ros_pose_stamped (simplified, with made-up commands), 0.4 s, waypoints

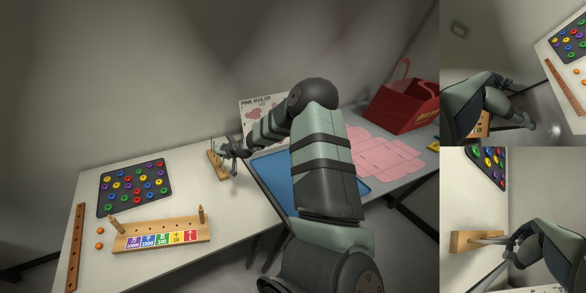R 553 -419 140, 25 -38 -89, 92 38 10, 0, tips 15 29 90, 16 45 91, 5 37 59, -8 34 53. L 542 288 308, -1 1 -100, -99 -13 0, 81, tips 13 10 103, 18 -89 104, 3 -89 105, -11 -90 102. Base. Head -38 42. Camera 121 -53 710, 58 -46 -67, -62 -78 0
right_pose: {position: {x: 0.5532, y: -0.4188, z: 0.1397}, orientation: {x: 0.549, y: 0.802, z: -0.087, w: 0.218}}
right_gripper: {position: 0.0000}
right_thumb: {thumb_x: 0.0145, thumb_y: 0.0295, thumb_z: 0.0898}
right_index: {index_x: 0.0158, index_y: 0.0455, index_z: 0.0915}
right_middle: {middle_x: 0.0053, middle_y: 0.0366, middle_z: 0.0591}
right_ring: {ring_x: -0.0079, ring_y: 0.0336, ring_z: 0.0530}
left_pose: {position: {x: 0.5416, y: 0.2877, z: 0.3080}, orientation: {x: -0.751, y: 0.660, z: 0.005, w: 0.002}}
left_gripper: {position: 0.0806}
left_thumb: {thumb_x: 0.0126, thumb_y: 0.0103, thumb_z: 0.1033}
left_index: {index_x: 0.0178, index_y: -0.0890, index_z: 0.1043}
left_middle: {middle_x: 0.0034, middle_y: -0.0895, middle_z: 0.1053}
left_ring: {ring_x: -0.0106, ring_y: -0.0901, ring_z: 0.1021}
base: {forward: 0.0000, left: 0.0000, turn_left: 0.000}
head: {pan: -0.671, tilt: 0.730}

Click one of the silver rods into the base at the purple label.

right_pose: {position: {x: 0.5523, y: -0.3839, z: 0.1624}, orientation: {x: 0.536, y: 0.811, z: -0.084, w: 0.218}}
right_thumb: {thumb_x: 0.0155, thumb_y: 0.0347, thumb_z: 0.0889}
right_index: {index_x: 0.0166, index_y: 0.0415, index_z: 0.0897}
right_middle: {middle_x: 0.0054, middle_y: 0.0367, middle_z: 0.0551}
right_ring: {ring_x: -0.0079, ring_y: 0.0336, ring_z: 0.0499}
left_pose: {position: {x: 0.5414, y: 0.2879, z: 0.3083}, orientation: {x: -0.751, y: 0.660, z: 0.005, w: 0.002}}
base: {forward: 0.0000, left: 0.0002, turn_left: 0.000}
